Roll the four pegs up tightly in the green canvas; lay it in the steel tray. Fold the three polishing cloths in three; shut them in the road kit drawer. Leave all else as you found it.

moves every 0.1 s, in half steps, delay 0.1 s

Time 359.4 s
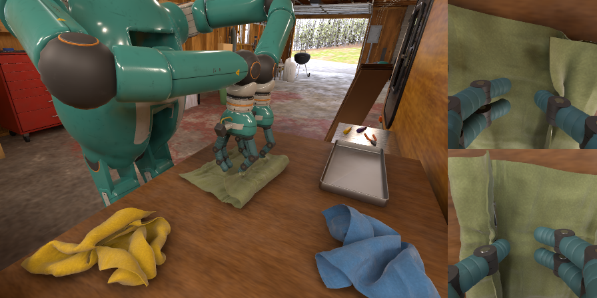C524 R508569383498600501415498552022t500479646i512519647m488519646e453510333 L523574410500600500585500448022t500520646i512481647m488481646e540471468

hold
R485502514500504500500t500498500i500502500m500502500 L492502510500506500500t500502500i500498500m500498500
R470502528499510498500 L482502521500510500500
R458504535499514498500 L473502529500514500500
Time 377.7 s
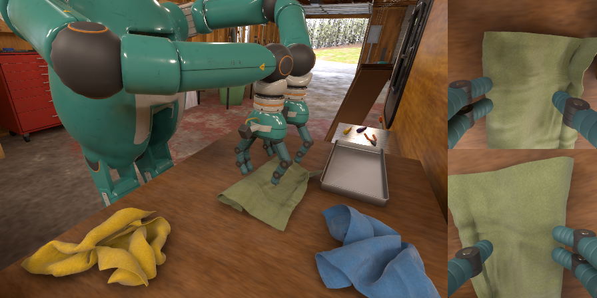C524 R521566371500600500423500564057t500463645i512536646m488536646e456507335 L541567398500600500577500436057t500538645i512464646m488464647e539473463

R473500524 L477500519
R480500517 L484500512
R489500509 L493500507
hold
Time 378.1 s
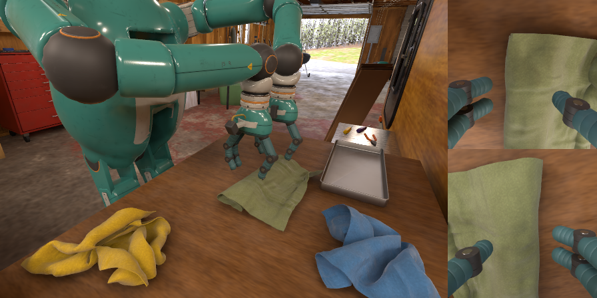C524 R516566376500600500423500564057t500463645i512536646m488536646e454508334 L536567402500600500578500437057t500538645i512464646m488464647e540471466

hold
R496498493507500496500t500496500i500504500m500504500 L506498506493500504500t500504500i500496500m500496500
R489496486514500492500t500495500 L511496514486500508500
R481496477519500488500i500504500m500504500 L518496522481500512500i500496500m500496500
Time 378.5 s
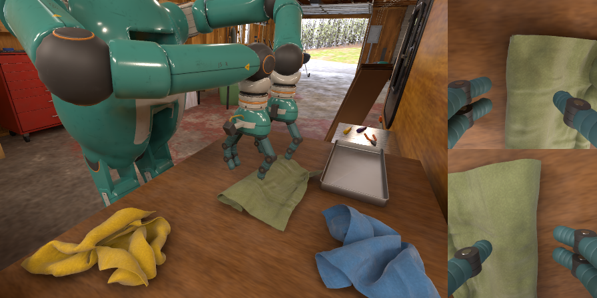C524 R515566375501600502423499564058t500462645i512537646m488537646e452509333 L536567402499600498578499437059t500539645i512463647m488463647e540471468

R478496472522500486500 L521498527479500515500
R473496467525500484500 L524500532476500518500
R472496466529500482500 L527498533471502518500
R473498467529500482500 L528498534473500517500
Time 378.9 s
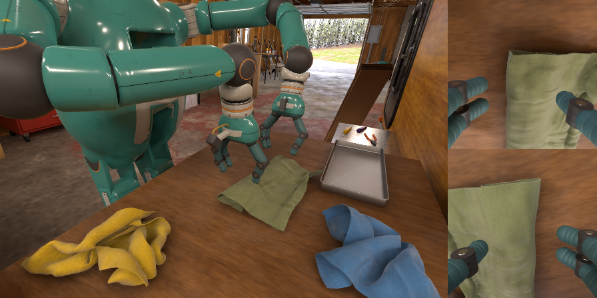C524 R510565369513597521422497563066t500458645i512541646m488541646e438511324 L541566409487597480578497437065t500541645i512459646m488459647e544474484

R474500466527500483500 L527500535473500517500
R474504466525500484500 L528504534473500517500
R473506467527500483500 L529508536473500517500
R471510464529500482500 L530512538473500517500
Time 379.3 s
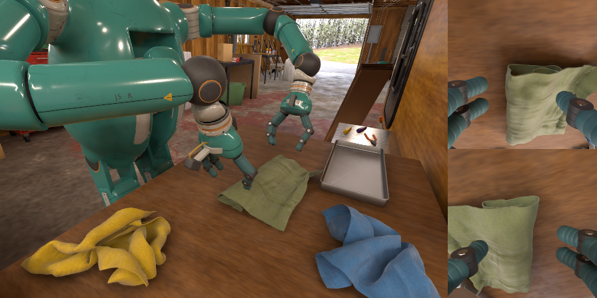C524 R505565362525588540422494562066t500458645i512541646m488541646e420515318 L547566415475588460578494438065t500542645i512459646m488459647e545482502

R471514464529500482500 L530514538471500518500
R473516465527500483500 L528516537473500517500
R476516468524500485500 L527516535475500516500
R480514475519500488500 L521514527480500513500
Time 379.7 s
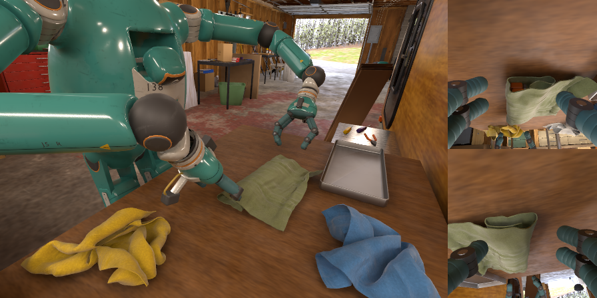C524 R499567356534576555421492561066t500458645i512541646m488541646e405520317 L552569422466576445579492439065t500542645i512459646m488459647e542493515

R485512483515500491500 L516512518486500508500
R492506491 L508506509492500505500
R498502497
hold
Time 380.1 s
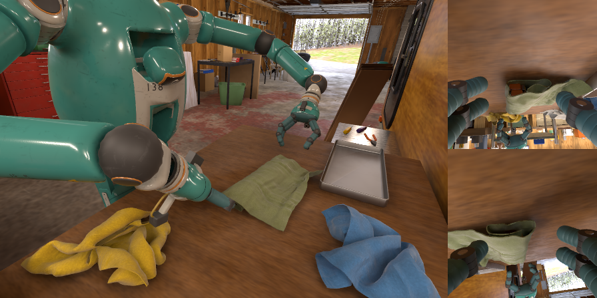C524 R496569352539567563420491559066t500458645i512541646m488541646e398523319 L556571426461567437580491441065t500542645i512459646m488459647e540500518

hold
hold
hold
R506494510494502501500t500505500i500495500m500495500 L492494491506500494500t500495500i500505500m500505500e505478497
R513490518484502505500 L484488482511498488500e509460492
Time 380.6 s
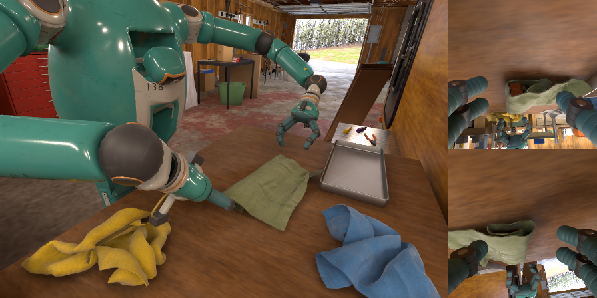C524 R496569352539568563420491560066t500458645i512541646m488541646e399523319 L555571426461567437580491441065t500541645i512459646m488459647e540500518

R519486523476502508500t500505500i500495500m500495500 L480484475517496482500t500495500i500505500m500505500
R523484530473504510500t500505500i500495500m500495500e539466487 L476484468521496480500t500499500i500501500m500501500
R525484536469506510500t500507499i500494499m500494499 L470484462524494478500t500492499i500506499m500506499
R528484537467504511500t500502500i500498500m500498500 L467484462525494475500t500497500i500503500m500503500
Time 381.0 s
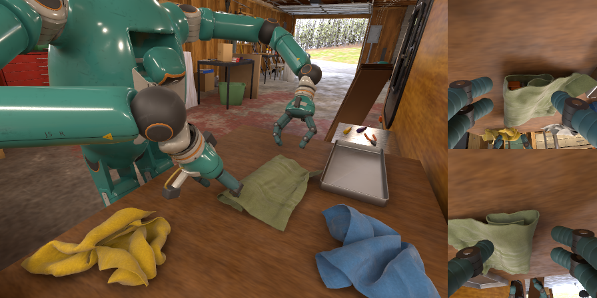C524 R501566357536580548422497563053t500465645i512535646m488535646e404518317 L551568420472580446580488441056t500537645i512464647m488464647e542489515

R529486539467504511500t500508499i500494499m500494499 L467484462525494475500t500492499i500506499m500506499
R528488537467506511500t500503501i500497501m500497501 L471488464525494475500t500498501i500502501m500503501
R524494535470504509500t500503501i500496501m500496501 L473494467523494476500t500497501i500504501m500504501
R523498533471504506500t500505499i500496500m500496500 L472498470520496478500t500495500i500504500m500504500
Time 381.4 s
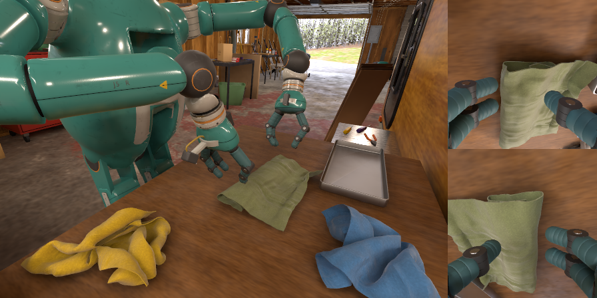C524 R506564364531591528424506565042t500471645i512530646m488530646e419514317 L545565414488591459580484442044t500530645i512469646m488469646e544475501

R520506532473502505500t500501500i500498500m500499500 L472504470518496479500t500486496i500511497m500511497
R523508533474502504500t500499500 L472508470517496478500t500501500i500501500m500501500
R522514531474502504500i500501500 L473512472515498479500t500505501
R519516531474502504500 L474514474515498479500
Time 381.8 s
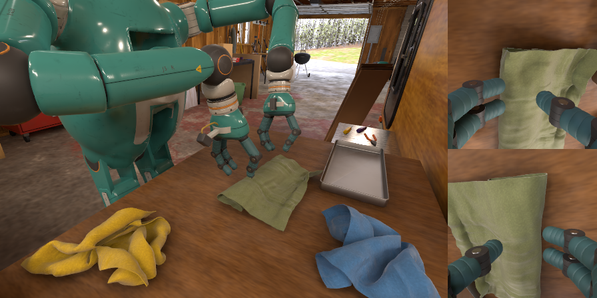C524 R512565372528596505425518564039t500472645i512527647m488528646e434513322 L539567407507596474578478441032t500524644i512475646m488475646e543468484

R516516525474502504500 L476516480515498479500
R512516519475502501500 L481516484513498480500t500499500i500501500m500501500e482496433
R505516511481500495500t500504499i500496499m500497499 L487516494505498481500t500496499i500503499m500504499
R500516507484500489500t500502500i500498500m500498500 L491516501497498480500t500498500i500502500m500501500
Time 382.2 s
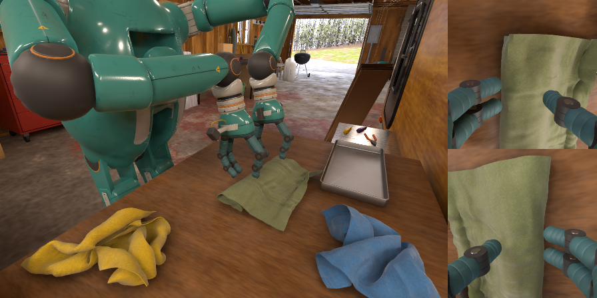C524 R515569376526596487426528561040t500471645i512528647m488528646e446513330 L535570403522596483575472440038t500528645i512473647m488473647e540467469

R496518505486500485500t500506499i500495499m500495499 L493518504492500479500t500496499i500503499m500503499
R493520504487500482500t500500501i500500501m500500501 L493520504489500479500t500501500i500500501m500499500
R493516504488500481500 L495518503488500481500
R495514503489500483500m500501501 L497514502489500483500t500501500m500500501
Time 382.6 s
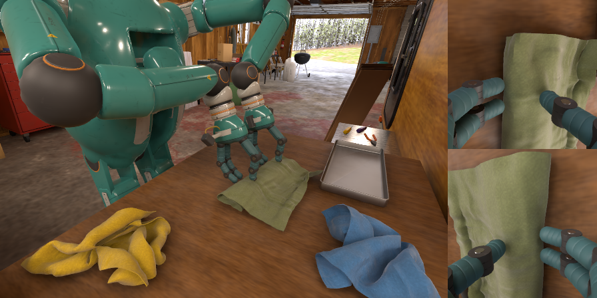C524 R514572377537590477430543557034t500475645i512525646m488525646e447516331 L533574403537590477570457442034t500526645i512474647m488475646e539471465

R497510502492500486500 L497508502492500486500t500500501
R498506501494500490500i500499500 L498506501494500490500
R503502498496500493500 L503502498496500493500e499504494
R506502494497500495500 L506500494497500495500
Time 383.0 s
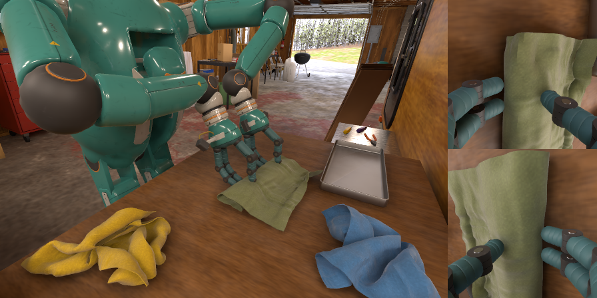C524 R514574377545585472435552555036t500473646i512526647m488526647e445519332 L533575403544585472565448445035t500526645i512474647m488475647e540475464

R507500493 L509498492
R506498494 L508500495
R508496495505500508500 L507498496505500508500
R508496495512500519500 L507496496512500519500
